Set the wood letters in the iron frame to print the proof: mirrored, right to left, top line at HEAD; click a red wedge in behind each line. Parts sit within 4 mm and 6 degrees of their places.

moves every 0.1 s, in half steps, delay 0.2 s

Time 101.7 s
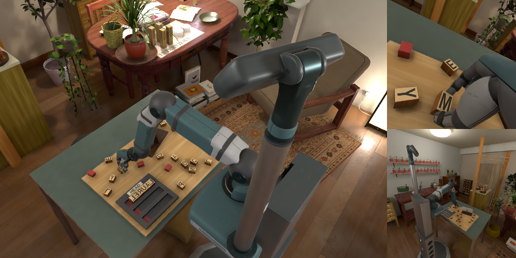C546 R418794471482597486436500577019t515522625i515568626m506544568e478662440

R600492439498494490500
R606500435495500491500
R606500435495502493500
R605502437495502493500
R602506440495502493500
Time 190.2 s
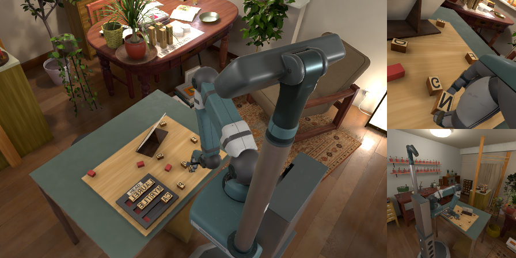C546 R503790471472596498492500600019t515522624i515569626m507543569e514658468

R428498410494460495500
R425500407493460497500
R425500407493460497500
R425500407495460497500t499504500i501495499
R426502405495458496500
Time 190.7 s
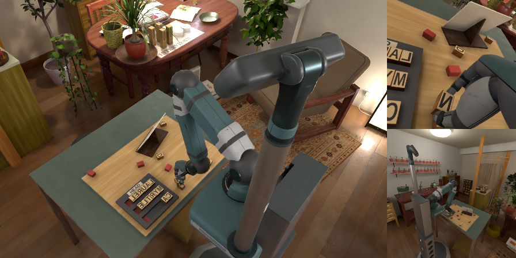C546 R486788449483597485457506590019t515522624i515569626m507543569e495652453

R429504408495460496500
R443512429495470496500
R462518451496482498500
R479514474497492501500
hold
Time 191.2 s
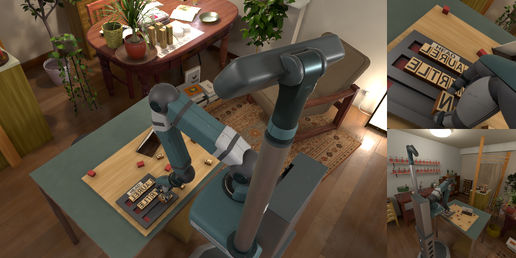C546 R471790427494597478431512571019t515522625i515568626m507543569e479650432

hold
hold
R499508502497502501500
R503518504497506501500
R505520504497506501500t501505499
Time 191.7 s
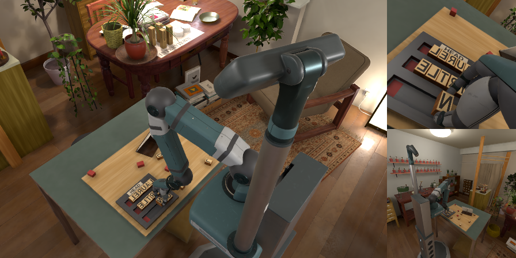C546 R469791425494597477429512570019t514522625i515568626m507543569e477651429

R503518504
R501512503
R499508502
R498504504
R498504504
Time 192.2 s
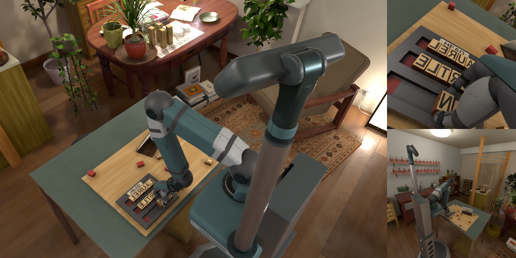C546 R469796426493597476431513572018t515522625i515568626m507543569e475656431

R501506503504502506500
R505508503507502512500
R508508502508502515500
R507506499507502514500
R505504498505500509500
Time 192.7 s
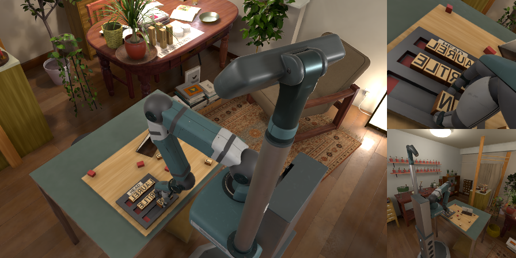C546 R470797427487597479431507572019t515522625i515568626m507543569e474660432

hold
R502500501
hold
Rt501504499i500497499
Rt500501500i500499500
R500500500499502502500t500499500i500501500
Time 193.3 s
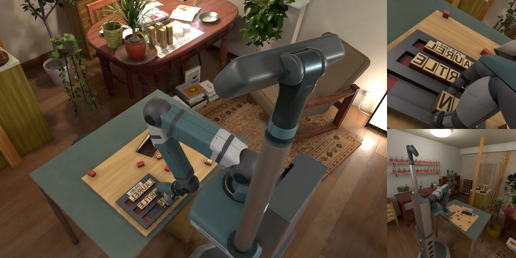C546 R470798427482597482431501573019t515522624i515568626m507543569e473665433

Rt500496500i500503500
R499494502t500495500i500504500
R500472504
R499452515499502497500t500503500i500501500m500500503
R495452548499510493500m500500504
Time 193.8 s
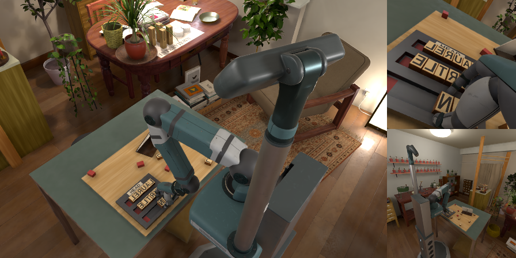C546 R470797427481597482432501573024t515519624i515571626m507543569e473665433

R489468583497516488500m500500504
R486484609497518483500t500502500
R485494619495516482500m499500502
R485498624495514482500
R486498626494512484500
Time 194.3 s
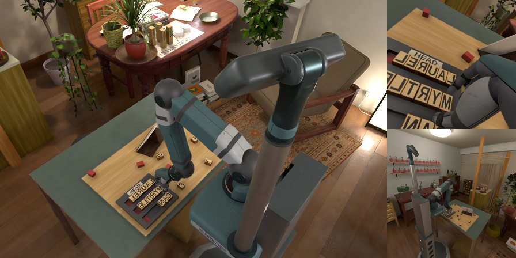C546 R468788442487597482440507580021t515521624i515572626m507543573e484649439

R488498627494512484500
R489500625492510485500
R489502625492506485500
R490504619492504485500
R493510594494504490500
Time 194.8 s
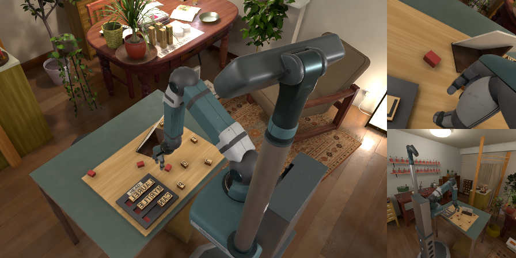C546 R464788475499597476451521585021t515522625i515572626m506543574e495646450

R497518563496502494500
R501514531
hold
R502500501500500500500
hold
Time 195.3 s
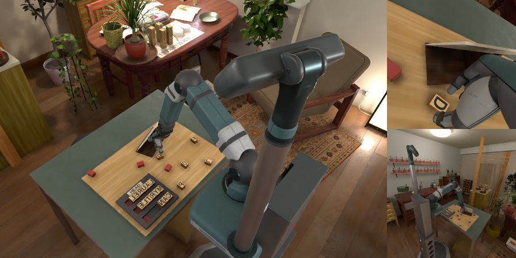C546 R462791496507595471456529585021t515522625i515572626m506543574e498654457

hold
R500518500
R500534500t500505500i500494500
R499540502
R499534502t500505500i500494500
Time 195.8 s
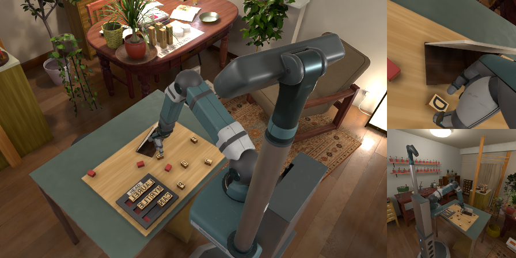C546 R462792496507595471456529585021t515522625i515572626m506543574e498655458

R500520500t500505500i500493500
R500508500t500504500i500494500
Rt499500500i500497500
Rt500504499i500495498m500500499
Rm500500497
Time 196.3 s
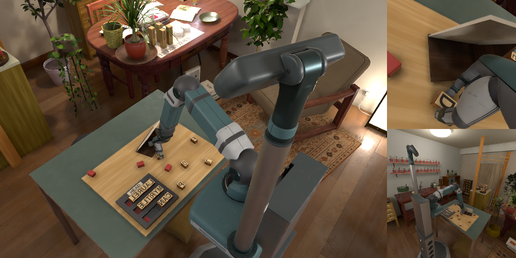C546 R462799496507595471456529585011t516527625i515564626m506543574e497661459

Rt500507499i500494499
R501494498m500500497
R501470498500502500500m500500497
R503446495496510503500i501494498
R512444479486540507500
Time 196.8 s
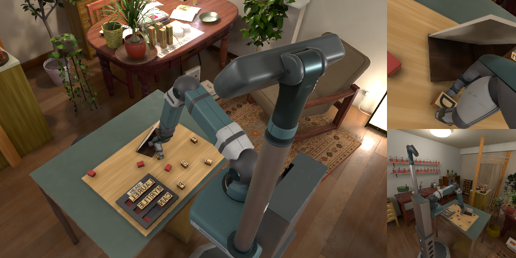C546 R462799496507595471456529585010t515528625i515563626m506543571e497661459

R522462459475570510500
R527482444470590512500
R527496438468600511500
R527502433470604508500
R527504429471604506500
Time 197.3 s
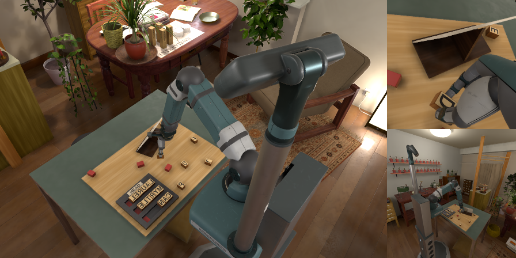C546 R464788489489591460486538591010t515528625i515563626m506543569e500649455

R527506429473600500500
R526512432477592498500
R517524450484568497500
R509538471492540498500
R503544488496518498500
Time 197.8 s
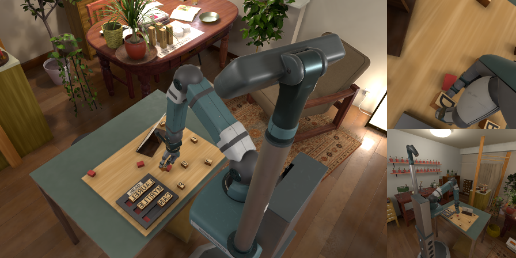C546 R471789470445579472562561550010t515528625i515563626m506543569e498645451

R500542496
R500526500
hold
hold
hold
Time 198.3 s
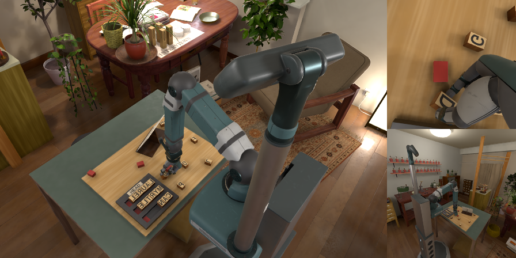C546 R472799466442579480571562535010t515528625i515563626m506543569e493653453

Rt501504499i501497499m500500499
R500500500500502500500t500501500i500499500
R500498500t500499500i500501500m500500501
Rt500497500i500503500m500500501
R500496500t500495500i500505500
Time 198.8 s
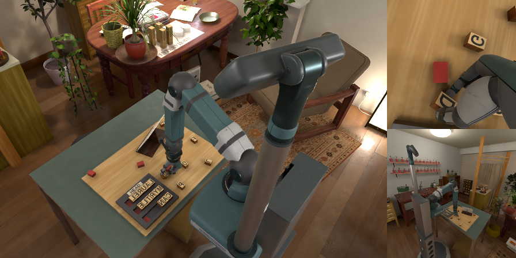C546 R472799466441578480571562534011t515528625i515564626m506544569e493653453

R500490500t500494500i499507500m500500502
R500468500502496501500t500497500i499505500
R500450500505486503500t500498500i499504500m500500502
R501454503516458508500t500494500i500507500m500500502
R501468503530430512500m500500502
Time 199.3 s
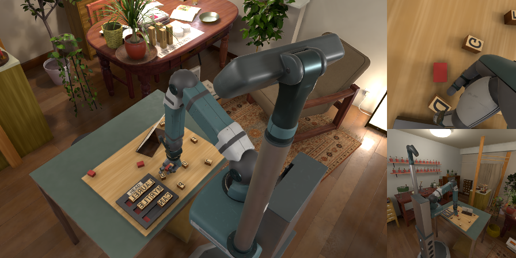C546 R472794466441578479570562536020t515522625i515571626m506543571e494650452

R499484502540414510500t500496499m500500502
R497494501544412505500
R498498499548412501500
R496498498553414496500
R495500496554418493500
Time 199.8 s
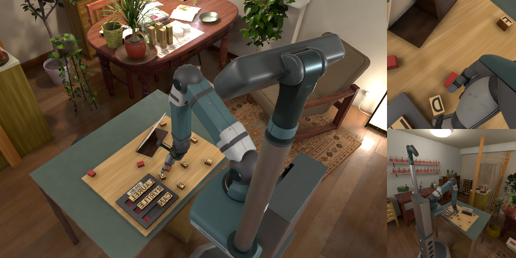C546 R472788466455583468522545587028t515517624i515577626m506543574e498644451

R496504494554424488500
R496514494545442490500
R496524494530462492500
R497518496515480496500
hold
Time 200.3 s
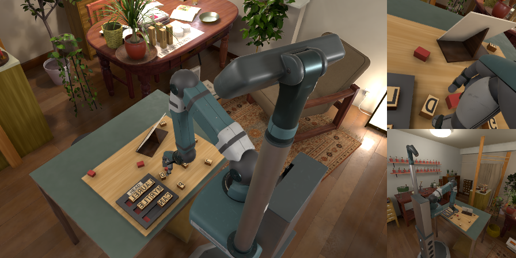C546 R473790466478597487462504592029t515517624i515577626m506543574e495650452

hold
hold
R490512497499498502500
R480524495t500505500i500494499
R478530494499496502500
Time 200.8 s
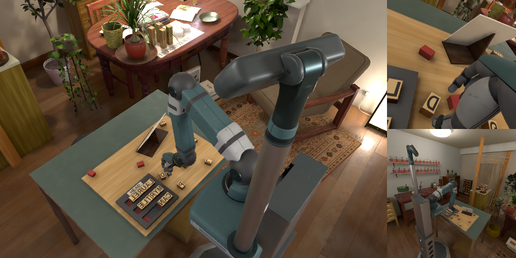C546 R472792466480597490457500590029t515517624i515577626m506543574e493654453

R485528495i500494500
R492518498500498500500t500504500i500496500
R498506499i500496500
Rt500503500i500495500
Rt501500500i500499500
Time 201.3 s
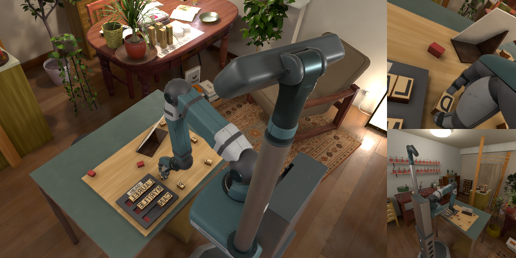C546 R468799465479597489454500589020t515522624i515570625m506543574e490660453

Rt501503499i501497499m500500498
Rm500500497
R500496500t500505499i500496499m500500497
R499472497500498500500t500504500m500500497
R499448488501494498500
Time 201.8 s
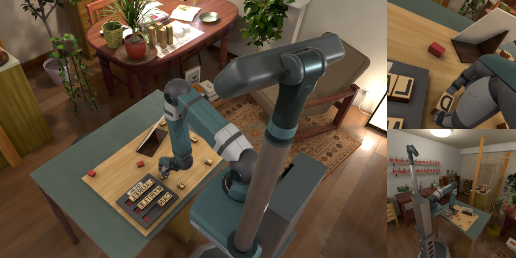C546 R468798465479597489454500589019t515523624i516569625m506543572e490660453

R497448454500488496500m500500498
R493464417496480494500
R487482392493474492500
R486494380493470492500
R487500374493466492500
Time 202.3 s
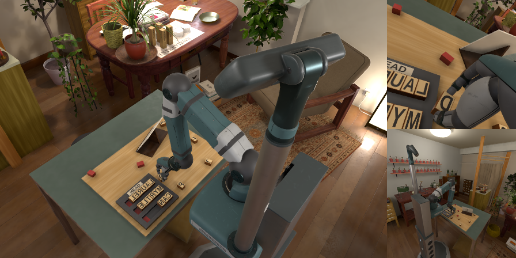C546 R468788453484598486445503583018t515523624i515569625m506543569e489650446

R488504377494466490500
R488512399495470493500
R490516429497478496500
R494512462
R496504485498496499500
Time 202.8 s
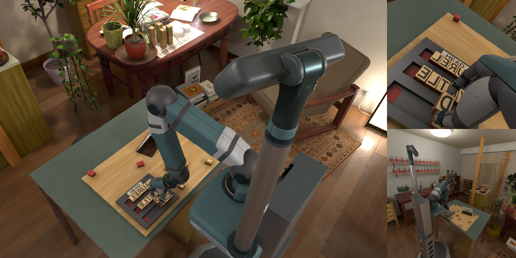C546 R466789424496598479424511565018t515523624i515569625m506543568e477648428

hold
hold
hold
hold
R500510500499498497500
R500518500500496496500
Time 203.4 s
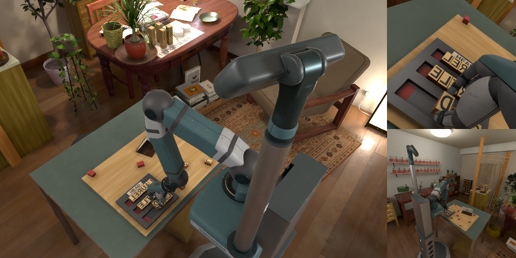C546 R465790421498598478422512562018t515523624i515569625m506543568e475650424

R502520501
R502518501
R501512503
R499508502t499504499i501496500
R496504503
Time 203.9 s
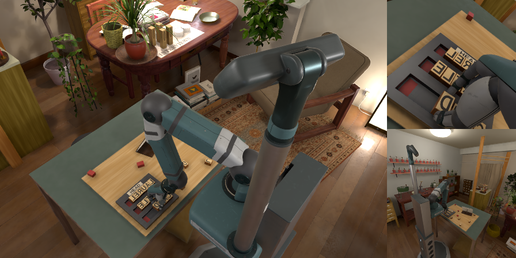C546 R465794421500598478422514561018t515523624i515569625m506543568e474653424

R496504505499502502500
R500506504504502506500
R507510503506502512500
R511510501506502516500
R509508500506502516500
